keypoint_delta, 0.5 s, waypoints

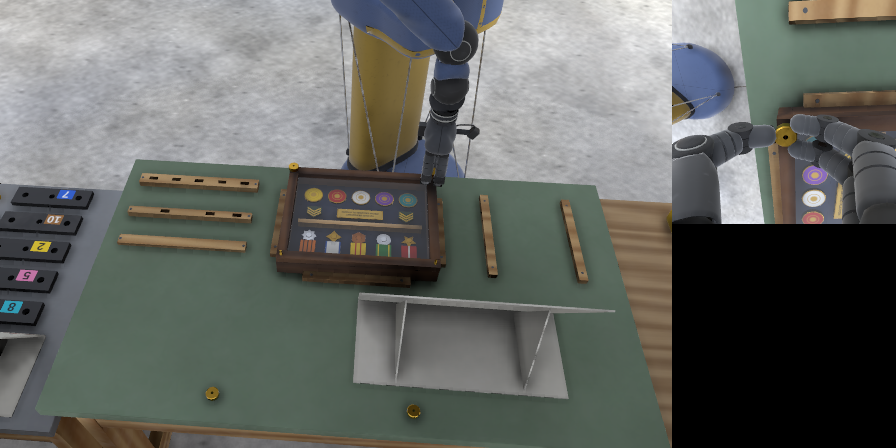R 244 1026 992, 0 100 1, -17 1 -99, 13, tips 0 -20 158, 15 16 160, -15 16 160. Base. Camera 1094, 1 78 63, 100 -1 0

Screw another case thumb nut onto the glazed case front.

R499501499499501488503500514t500503498i500497498m500497499 B500500500
